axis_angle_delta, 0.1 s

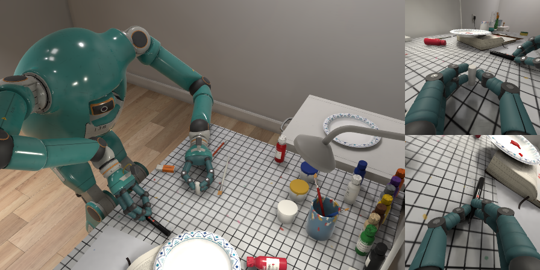R 492 -237 21, 78 -9 -62, 15 -93 33, 2, tips 0 -11 146, 12 5 145, -12 11 147. L 567 -74 27, 50 -85 -17, -87 -50 -2, 11, tips 0 14 146, 12 -14 147, -12 -14 147. Camera 989 -708 844, -42 66 -63, 85 53 -1

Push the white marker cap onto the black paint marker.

right position: 0.0 0.0 0.0; gripper: 0.7; thumb: 0.0 -0.3 0.0; index: 0.0 0.3 0.0; middle: 0.0 0.3 0.0
left position: 0.0 0.0 0.0; gripper: 0.0; thumb: 0.0 -0.6 -0.3; index: 0.0 0.5 -0.2; middle: 0.0 0.5 -0.2
